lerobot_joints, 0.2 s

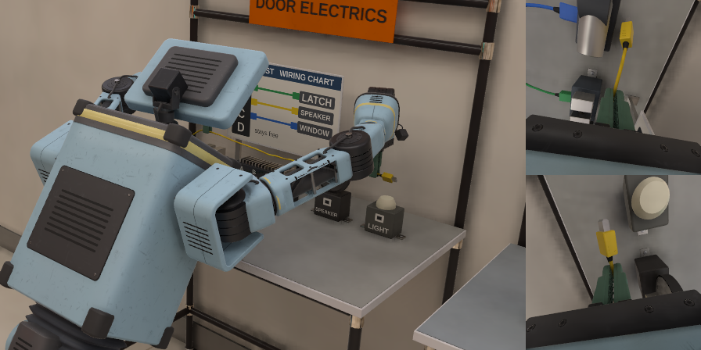R joints 141 26 -95 48 -81 100 -67, 673 -286 135, 4 -1 -100, -100 1 -4, 4. L joints 143 33 -99 55 -78 100 -68, 653 324 140, 4 0 -100, 100 1 4, 4. Torso joints 324. Base. Camera -941 -1091 722, 76 56 -33, 61 -79 5
{"right_j1.pos": 140.6, "right_j2.pos": 26.0, "right_j3.pos": -95.4, "right_j4.pos": 47.8, "right_j5.pos": -80.9, "right_j6.pos": 100.5, "right_j7.pos": -67.4, "right_grip.pos": 4, "left_j1.pos": 143.5, "left_j2.pos": 33.1, "left_j3.pos": -98.8, "left_j4.pos": 54.9, "left_j5.pos": -78.1, "left_j6.pos": 99.9, "left_j7.pos": -68.0, "left_grip.pos": 3, "t1.pos": 323.6, "forward.pos": 0.0, "left.pos": 0.0, "turn_left.pos": 0.0}

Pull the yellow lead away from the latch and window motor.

{"right_j1.pos": 145.5, "right_j2.pos": 30.5, "right_j3.pos": -93.9, "right_j4.pos": 56.8, "right_j5.pos": -80.8, "right_j6.pos": 101.2, "right_j7.pos": -62.7, "right_grip.pos": 0, "left_j1.pos": 148.9, "left_j2.pos": 35.1, "left_j3.pos": -98.8, "left_j4.pos": 58.9, "left_j5.pos": -77.5, "left_j6.pos": 100.3, "left_j7.pos": -66.0, "left_grip.pos": 0, "t1.pos": 324.5, "forward.pos": 0.0, "left.pos": 0.0, "turn_left.pos": 0.0}
